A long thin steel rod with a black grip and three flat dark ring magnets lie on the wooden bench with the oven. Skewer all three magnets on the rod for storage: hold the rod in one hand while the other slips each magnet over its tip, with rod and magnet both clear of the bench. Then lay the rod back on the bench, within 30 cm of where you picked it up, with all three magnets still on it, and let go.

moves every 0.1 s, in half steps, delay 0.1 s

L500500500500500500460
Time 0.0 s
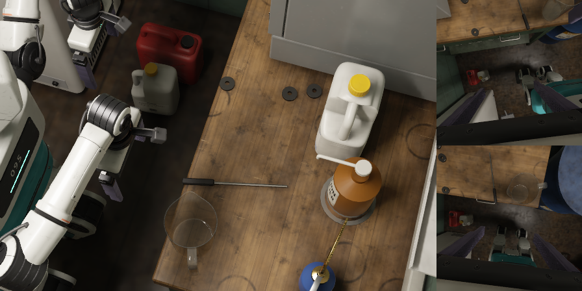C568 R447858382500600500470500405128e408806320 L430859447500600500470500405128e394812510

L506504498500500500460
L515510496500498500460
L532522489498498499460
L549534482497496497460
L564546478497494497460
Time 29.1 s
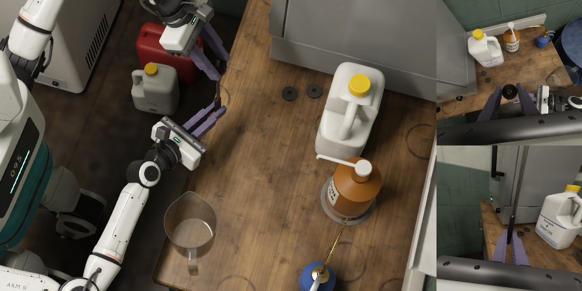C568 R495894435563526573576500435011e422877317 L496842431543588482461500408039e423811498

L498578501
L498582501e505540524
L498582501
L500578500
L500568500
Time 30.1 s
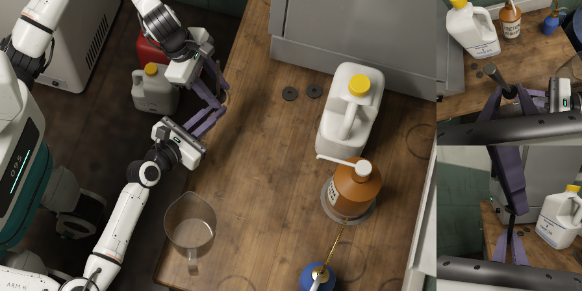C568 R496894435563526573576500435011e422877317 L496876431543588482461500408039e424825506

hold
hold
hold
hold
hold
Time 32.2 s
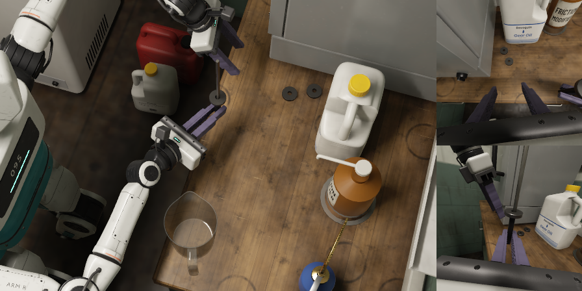C568 R495894435563526573576500434011e422877317 L508895465546589493485500401064e416845516

L590556475499484498500
L588556473499484498500
L582556475499484498500
L569552479499486498500
L554546485499488498500e553486437
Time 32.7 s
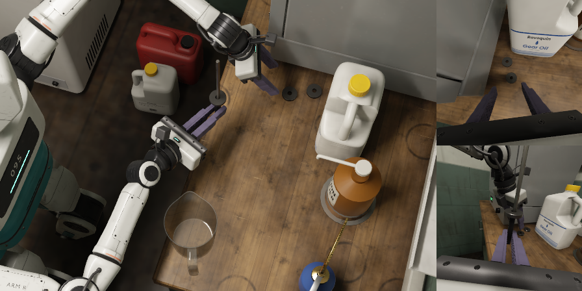C568 R496894435563526573576500434011e421877317 L531910459546589501501500400064e436832499

L535534490499490498500e534484451
L519520495499494498500e519492472
L508510498e507498490
hold
hold
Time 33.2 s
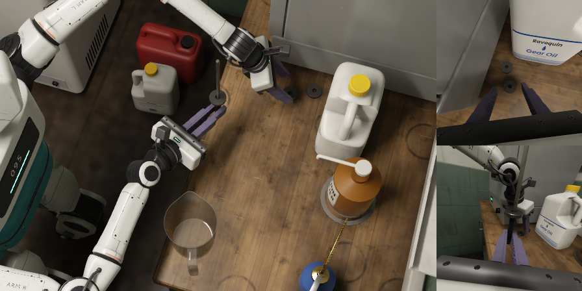C568 R495894435563526573576500435011e422876317 L538917457546588504507500400064e445829488

hold
L502504499
L506510500
L510518499
L513522501
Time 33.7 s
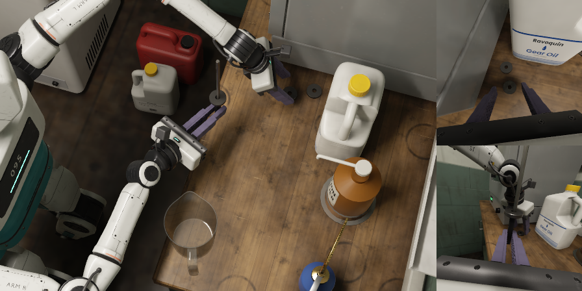C568 R496894435563526573576500434011e421877317 L538918457547588503507500400064e445830488

L513522501
L513522501
L508516500
L504508501
L502502499
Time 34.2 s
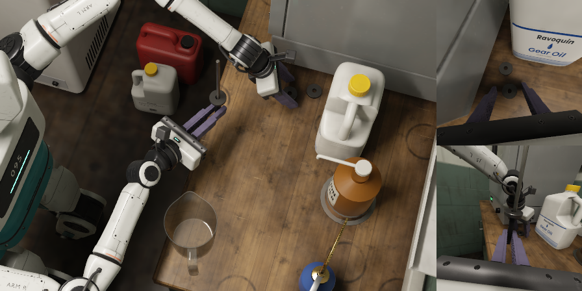C568 R496894435563526573576500435011e421877317 L541924457546588503507500400064e448833485

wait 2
L500500500500500500460
L500500500500500500460
L500500500500500500460
hold
L500500500500500500460
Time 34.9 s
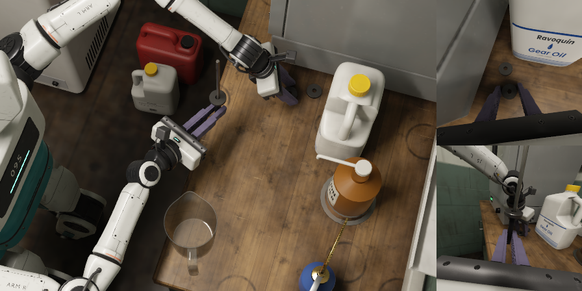C568 R496894435563526573576500435011e421877317 L542924457547588503507500400039e448833485

L500500500500500500490
L500500500500500500490
L500500500500500500490
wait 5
L496492501
L494482500500502500500
L489464497500506500500
L486444496500508500500
L486424494500510500500
